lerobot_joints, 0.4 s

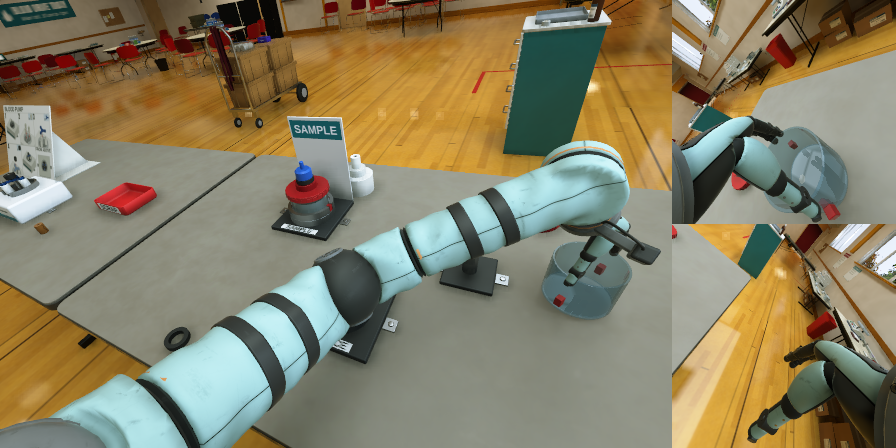R joints 31 80 18 115 108 -120 81, 491 -431 997, 0 0 -100, 97 -26 -1, 81, tips 13 -10 103, 18 89 104, 3 90 105. L joints 85 19 -40 68 69 -91 54, 673 -27 882, 0 -1 -100, -91 42 0, 81, tips 13 13 102, 18 -91 104, 3 -90 105. Torso joints 147. Base. Head 35 25. Camera 207 51 1270, 61 52 -60, 56 -82 -15
{"right_j1.pos": 31.1, "right_j2.pos": 79.9, "right_j3.pos": 18.1, "right_j4.pos": 114.6, "right_j5.pos": 108.5, "right_j6.pos": -120.3, "right_j7.pos": 80.6, "right_grip.pos": 100, "right_thumb_x.pos": 12.7, "right_thumb_y.pos": -10.5, "right_thumb_z.pos": 103.3, "right_index_x.pos": 17.8, "right_index_y.pos": 89.2, "right_index_z.pos": 104.2, "right_middle_x.pos": 3.4, "right_middle_y.pos": 89.7, "right_middle_z.pos": 105.2, "left_j1.pos": 84.8, "left_j2.pos": 19.5, "left_j3.pos": -39.5, "left_j4.pos": 67.6, "left_j5.pos": 68.9, "left_j6.pos": -91.0, "left_j7.pos": 53.7, "left_grip.pos": 100, "left_thumb_x.pos": 12.8, "left_thumb_y.pos": 12.7, "left_thumb_z.pos": 102.5, "left_index_x.pos": 18.1, "left_index_y.pos": -90.9, "left_index_z.pos": 103.5, "left_middle_x.pos": 2.8, "left_middle_y.pos": -89.5, "left_middle_z.pos": 104.8, "t1.pos": 147.4, "forward.pos": 0.0, "left.pos": 0.0, "turn_left.pos": 0.0, "pan.pos": 35.2, "tilt.pos": 25.0}

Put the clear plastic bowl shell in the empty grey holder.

{"right_j1.pos": 31.0, "right_j2.pos": 79.9, "right_j3.pos": 18.1, "right_j4.pos": 114.7, "right_j5.pos": 108.5, "right_j6.pos": -120.3, "right_j7.pos": 80.7, "right_grip.pos": 100, "right_thumb_x.pos": 12.6, "right_thumb_y.pos": -10.3, "right_thumb_z.pos": 103.3, "right_index_x.pos": 17.8, "right_index_y.pos": 89.0, "right_index_z.pos": 104.3, "right_middle_x.pos": 3.4, "right_middle_y.pos": 89.6, "right_middle_z.pos": 105.3, "left_j1.pos": 76.0, "left_j2.pos": 31.9, "left_j3.pos": -34.1, "left_j4.pos": 90.9, "left_j5.pos": 81.4, "left_j6.pos": -97.8, "left_j7.pos": 51.0, "left_grip.pos": 95, "left_thumb_x.pos": 12.6, "left_thumb_y.pos": 7.9, "left_thumb_z.pos": 104.0, "left_index_x.pos": 17.8, "left_index_y.pos": -86.2, "left_index_z.pos": 105.3, "left_middle_x.pos": 3.0, "left_middle_y.pos": -86.3, "left_middle_z.pos": 105.6, "t1.pos": 147.6, "forward.pos": 0.1, "left.pos": 0.0, "turn_left.pos": 0.0, "pan.pos": 35.2, "tilt.pos": 25.0}
